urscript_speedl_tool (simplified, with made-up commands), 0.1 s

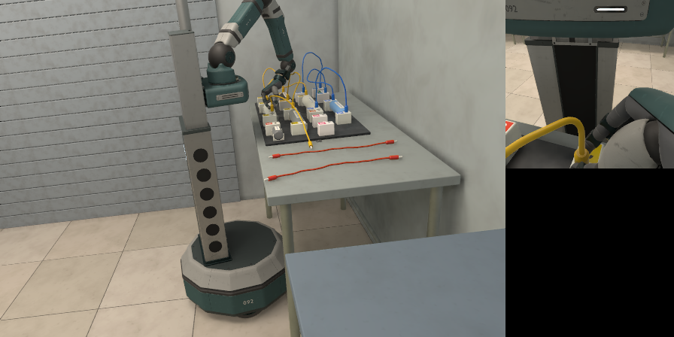R 45 469 1844, 7 77 -63, -100 9 -1, 3, tips 14 34 124, 16 60 125, 6 45 63. Base. Camera 1371, -4 39 92, 100 10 0

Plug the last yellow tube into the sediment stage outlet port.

speedl(in_tool([-0.012, 0.004, 0.012, 0.00, 0.00, 0.00]), a=5)
rq_move(253)
set_thumb([0.000, 0.000, 0.000])
set_index([0.000, 0.000, 0.000])
set_middle([0.000, 0.000, 0.000])
set_base([0.000, 0.000, 0.00])
